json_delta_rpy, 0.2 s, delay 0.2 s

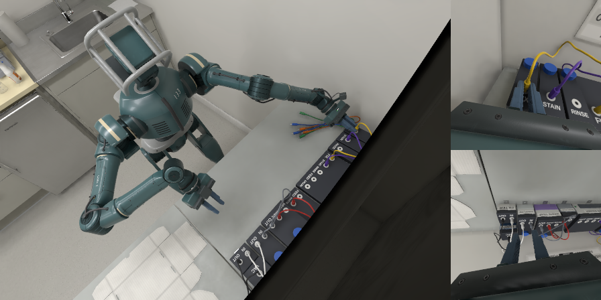R 505 -127 241, 55 15 -82, -27 96 0, 25. L 649 516 125, 91 7 -41, 7 -100 0, 11. Base. Camera 842 -210 1039, -50 27 -82, 69 70 -19

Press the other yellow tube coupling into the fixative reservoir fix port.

{"left": {"grip": 0.00}}
